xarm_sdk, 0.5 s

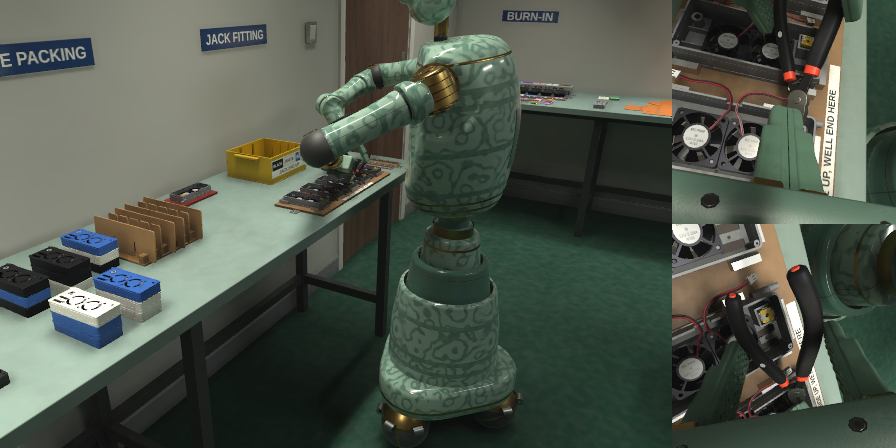R 333 -142 74, -52 11 -85, -80 29 52, 56. L 352 -60 49, -20 -74 -64, -96 26 -1, 0. Base. Camera -22 1648 607, 22 -90 -38, -97 -24 0
right.set_servo_cartesian([332.7, -141.6, 73.8, 148.3, -3.7, -107.8])
right.set_gripper_position(433)
left.set_servo_cartesian([352.2, -59.7, 48.7, -179.0, -50.2, -106.0])
left.set_gripper_position(0)
base.move(0.0, 0.0, 0.0)

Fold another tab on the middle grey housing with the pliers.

right.set_servo_cartesian([340.2, -127.0, 80.4, 147.9, -3.7, -107.6])
right.set_gripper_position(363)
left.set_servo_cartesian([364.7, -47.3, 63.6, -179.9, -50.0, -105.8])
left.set_gripper_position(39)
base.move(-0.3, -0.2, 0.0)
